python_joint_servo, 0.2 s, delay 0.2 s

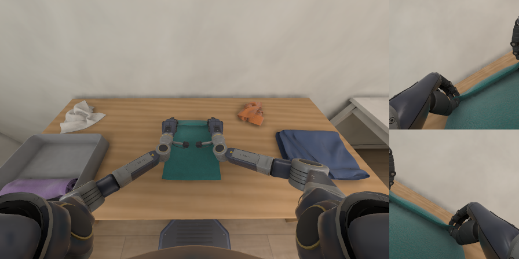R joints 38 49 -111 79 -46 -53 117, 617 -91 829, 69 10 -71, 72 -3 69, 0, tips 16 43 123, 22 58 126, 4 56 125, -13 51 122, -28 53 109. L joints 48 37 -101 80 -55 -40 106, 616 111 829, 69 -10 -72, -72 -2 -69, 0, tips 16 -42 123, 22 -57 126, 4 -56 125, -13 -50 121, -28 -53 110. Torso joints 573. Base. Head 0 52. Camera 109 0 1427, 62 0 -79, 0 -100 0
right.servo_j([0.668, 0.858, -1.934, 1.381, -0.809, -0.924, 2.050])
right.gripper.move(0.000)
right.move_thumb(0.016, 0.043, 0.123)
right.move_index(0.022, 0.058, 0.126)
right.move_middle(0.004, 0.056, 0.125)
right.move_ring(-0.013, 0.051, 0.122)
right.move_little(-0.028, 0.053, 0.109)
left.servo_j([0.837, 0.645, -1.755, 1.402, -0.964, -0.703, 1.858])
left.gripper.move(0.000)
left.move_thumb(0.016, -0.042, 0.123)
left.move_index(0.022, -0.057, 0.126)
left.move_middle(0.004, -0.056, 0.125)
left.move_ring(-0.013, -0.050, 0.121)
left.move_little(-0.028, -0.053, 0.110)
torso.move(0.573)
base.move(0.000, 0.000, 0.000)
head.move(-0.002, 0.902)

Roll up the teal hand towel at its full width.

right.servo_j([0.668, 0.863, -1.930, 1.387, -0.788, -0.920, 2.034])
right.move_thumb(0.017, 0.053, 0.118)
right.move_index(0.021, 0.047, 0.122)
right.move_middle(0.004, 0.051, 0.123)
right.move_little(-0.028, 0.052, 0.109)
left.servo_j([0.837, 0.654, -1.752, 1.409, -0.934, -0.701, 1.837])
left.move_thumb(0.017, -0.055, 0.118)
left.move_index(0.020, -0.046, 0.122)
left.move_middle(0.004, -0.052, 0.123)
head.move(0.000, 0.902)
